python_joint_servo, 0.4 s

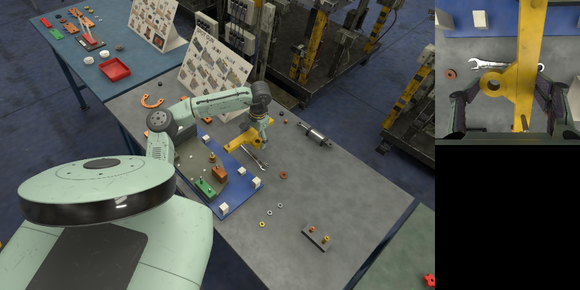R joints -25 103 78 90 -103 -101 -34, 723 -200 95, 0 0 -100, 56 83 0, 95. Torso joints 613. Base. Camera -41 -262 1005, 59 17 -79, 28 -96 0
arm.servo_j([-0.429, 1.797, 1.361, 1.566, -1.801, -1.771, -0.591])
arm.gripper.move(0.095)
torso.move(0.613)
base.move(0.000, 0.000, 0.000)

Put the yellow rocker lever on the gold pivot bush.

arm.servo_j([-0.575, 1.832, 1.319, 1.710, -1.871, -1.775, -0.106])
arm.gripper.move(0.083)
